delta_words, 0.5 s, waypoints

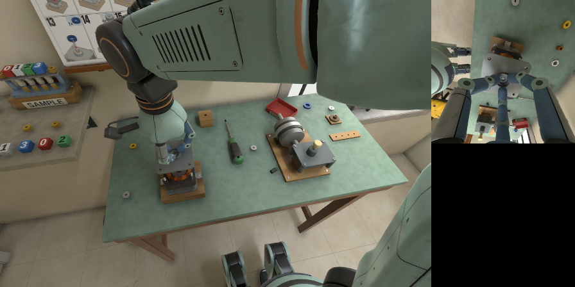R -101 389 259, 1 100 0, 7 0 100, 18, tips 0 -15 145, 16 8 145, -16 8 145. Base. Camera 571, 0 81 59, 100 0 0

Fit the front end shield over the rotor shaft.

R right 1 down 34 tipaway 0 close 15t500507497i489495494m511494494
